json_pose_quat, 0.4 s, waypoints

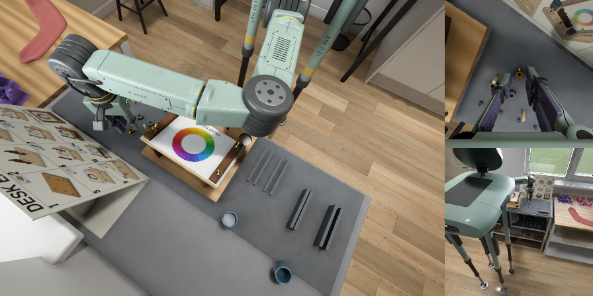R 713 -210 828, 0 0 -100, 55 -83 0, 26. Base. Camera 808 169 1375, -34 -18 -92, -57 82 5
{"arm": {"position": [0.713, -0.210, 0.828], "rotation": [0.002, -0.957, -0.290, 0.000], "gripper": 0.026}, "base": [0.000, 0.000, 0.000]}

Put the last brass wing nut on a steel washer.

{"arm": {"position": [0.713, -0.210, 0.807], "rotation": [0.002, -0.958, -0.286, 0.000]}}
